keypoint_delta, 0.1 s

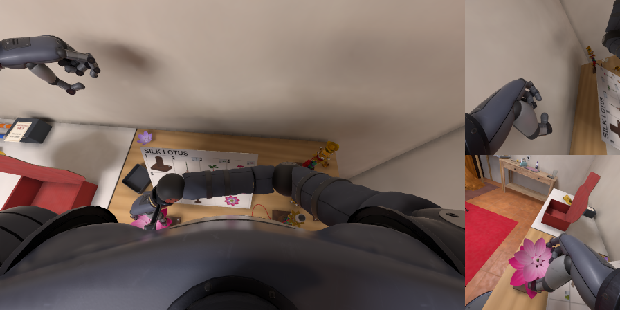R -271 608 35, -6 94 -34, -99 -1 13, 48, tips 17 3 125, 15 88 125, 6 43 70, -10 41 62, -21 39 57. L -347 311 335, 31 94 15, -81 35 -48, 17, tips 17 -25 107, 17 -69 108, 6 -44 75, -10 -40 66, -21 -39 59. Base. Head 0 66. Camera 807, 0 91 41, 100 0 0

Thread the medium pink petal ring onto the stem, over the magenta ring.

R501526505494496497524500494t498504500i500496500m500501501r500500502l501500501 L497502503500500499500500499t500500500i500500500m500500500r500500499l500500500 B500500500 E501500
